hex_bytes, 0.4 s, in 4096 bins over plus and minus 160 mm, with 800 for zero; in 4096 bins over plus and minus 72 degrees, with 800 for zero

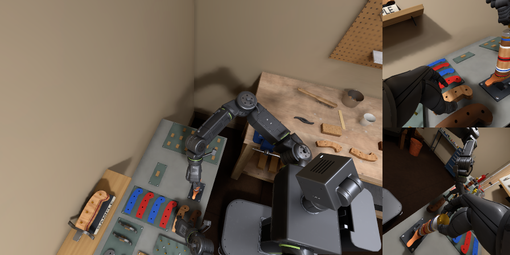R 20 938 282, 3 100 2, -11 2 -99, 21, tips 12 24 104, 20 57 105, 5 58 104, -9 34 54, -18 33 49. L -35 1039 127, 10 92 39, 93 5 -37, 24, tips 13 -14 104, 13 -64 106, 6 -36 62, -8 -34 55, -18 -33 50. Base. Camera 1122, -1 86 51, 100 1 0

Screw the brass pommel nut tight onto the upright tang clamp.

80B7FA7F9803801CE8EF98117F280E7FB7FE8068017FF80D8017FF7DD80980D7EC8078087FD800800800B49800800800800800800800800800800800800800800800800800800
